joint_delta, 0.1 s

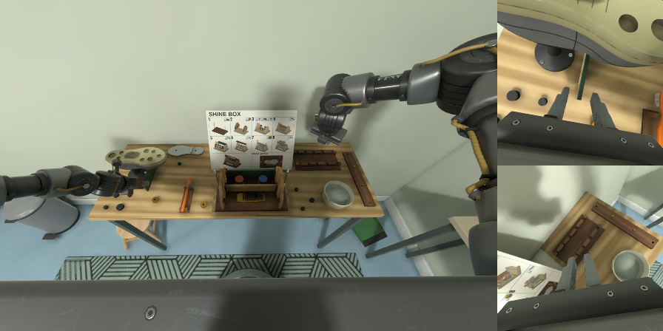R joints 101 25 -126 91 -67 -19 16, 637 -321 1044, 38 -32 -87, -64 -77 0, 16. L joints 72 61 -121 89 -15 -21 -69, 544 485 868, 51 1 -86, 2 -100 0, 40. Torso joints 873. Base. Camera 124 0 1565, 60 -1 -80, -1 -100 0

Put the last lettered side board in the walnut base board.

R500501500502500499501500 L475471504451518517500500 B500500500
